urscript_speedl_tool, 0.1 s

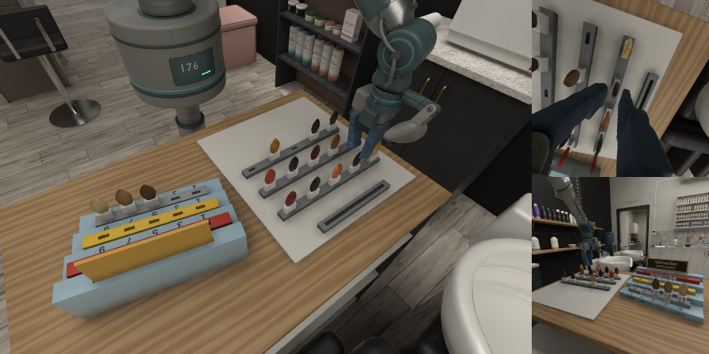R 244 451 471, 0 100 0, 57 0 -82, 22. Base. Camera 551, 1 76 65, 100 -2 0

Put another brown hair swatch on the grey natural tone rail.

speedl(in_tool([0.002, 0.002, 0.136, 0.00, 0.00, 0.00]), a=5)
rq_move(193)
set_base([0.000, 0.000, 0.00])
